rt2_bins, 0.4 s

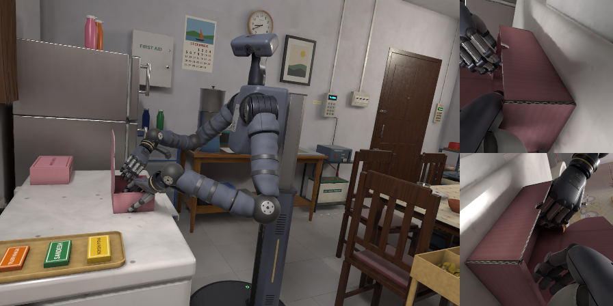R 535 15 914, 59 18 -79, -22 97 5, 41, tips 15 19 124, 21 75 125, 4 75 125, -13 75 122, -27 78 109. L 484 222 867, 61 11 -78, -27 96 -8, 6, tips 13 -37 124, 20 -59 123, 4 -58 125, -13 -59 121, -28 -60 109. Base. Camera 314 1218 1281, -15 -97 -19, -99 13 10

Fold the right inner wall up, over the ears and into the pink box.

0 128 115 159 123 161 98 145 128 128 128 128 128 128 128 128 128 128 128 128 128 128 128 128 128 128 128 128 128 255 128 128 128 128 128 128 128 128 128 128 128 128 128 128 128 128 128 128
